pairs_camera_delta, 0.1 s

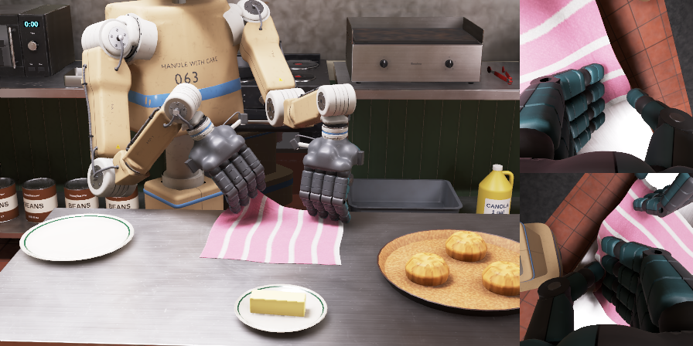R -37 47 1725, 52 77 36, 48 9 -87, 0, tips 0 -17 180, 43 3 183, 14 3 183, -14 3 183, -43 3 183. L 173 84 1729, 0 94 33, 52 -28 81, 34, tips 0 46 181, 43 -14 183, 14 -14 183, -14 -14 183, -43 -14 183. Camera 1592, -1 -94 -34

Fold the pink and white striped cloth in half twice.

R: position x=+1 y=+0 z=+1 grip=+1 thumb thumb_x=+0 thumb_y=+22 thumb_z=-10 index index_x=+0 index_y=-10 index_z=-5 middle middle_x=+0 middle_y=-10 middle_z=-5 ring ring_x=+0 ring_y=-10 ring_z=-5 little little_x=+0 little_y=-10 little_z=-5 | L: position x=+0 y=+3 z=+2 rotation rx=+0.3 ry=+0.3 rz=+0.0 grip=-5 thumb thumb_x=+0 thumb_y=-1 thumb_z=+0 index index_x=+0 index_y=+4 index_z=+1 middle middle_x=+0 middle_y=+4 middle_z=+1 ring ring_x=+0 ring_y=+4 ring_z=+1 little little_x=+0 little_y=+4 little_z=+1
